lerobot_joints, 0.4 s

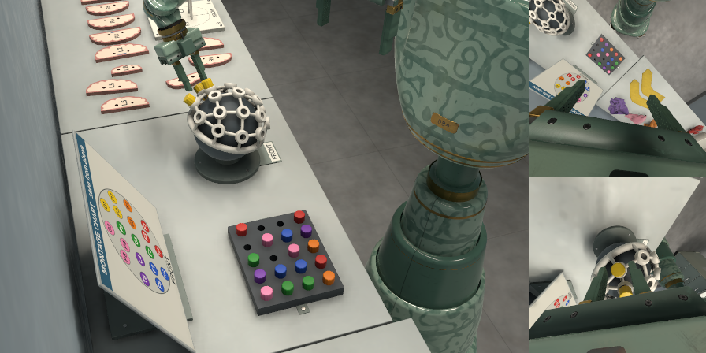R joints 25 79 -53 56 148 -92 -91, 275 -597 993, -5 45 -89, -99 12 11, 37. L joints 130 -6 -102 63 -88 116 -152, 405 -74 1413, 0 0 -100, 0 100 0, 110. Torso joints 509. Base. Camera 1180 426 1959, -55 -48 -69, -67 74 2
{"right_j1.pos": 25.1, "right_j2.pos": 78.8, "right_j3.pos": -53.4, "right_j4.pos": 56.2, "right_j5.pos": 147.5, "right_j6.pos": -91.9, "right_j7.pos": -91.4, "right_grip.pos": 34, "left_j1.pos": 130.4, "left_j2.pos": -6.1, "left_j3.pos": -101.6, "left_j4.pos": 63.2, "left_j5.pos": -87.7, "left_j6.pos": 116.4, "left_j7.pos": -151.9, "left_grip.pos": 100, "t1.pos": 508.8, "forward.pos": 0.0, "left.pos": 0.0, "turn_left.pos": 0.0}

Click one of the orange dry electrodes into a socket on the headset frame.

{"right_j1.pos": 30.5, "right_j2.pos": 82.4, "right_j3.pos": -51.5, "right_j4.pos": 59.2, "right_j5.pos": 147.2, "right_j6.pos": -99.8, "right_j7.pos": -82.6, "right_grip.pos": 34, "left_j1.pos": 130.4, "left_j2.pos": -6.0, "left_j3.pos": -101.6, "left_j4.pos": 63.3, "left_j5.pos": -87.7, "left_j6.pos": 116.4, "left_j7.pos": -151.9, "left_grip.pos": 100, "t1.pos": 508.8, "forward.pos": 0.0, "left.pos": 0.1, "turn_left.pos": 0.0}
